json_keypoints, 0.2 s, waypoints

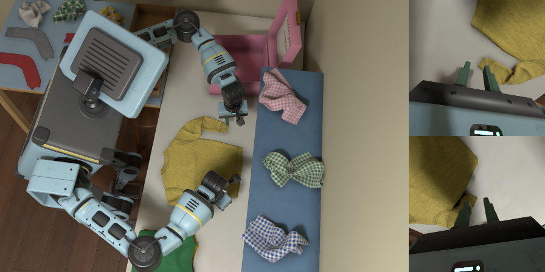R 547 -162 870, 5 3 -100, 79 -62 2, 30. L 569 182 865, 4 -3 -100, -97 -23 -4, 30. Base. Camera 578 -639 2399, -7 43 -90, 99 13 -1
{"right": {"points": [540.9, -164.7, 990.1, 527.2, -146.1, 869.7, 566.8, -177.1, 870.9]}, "left": {"points": [563.4, 185.9, 984.5, 544.3, 176.6, 863.7, 593.1, 188.2, 865.5]}, "base": [0.0, 0.0, 0.000]}

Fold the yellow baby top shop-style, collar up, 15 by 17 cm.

{"right": {"points": [539.7, -169.0, 988.6, 527.0, -146.6, 868.8, 561.4, -183.3, 868.8]}, "left": {"points": [563.1, 190.7, 981.6, 542.2, 178.1, 861.5, 589.9, 193.9, 862.1]}, "base": [-0.1, 0.0, 0.000]}
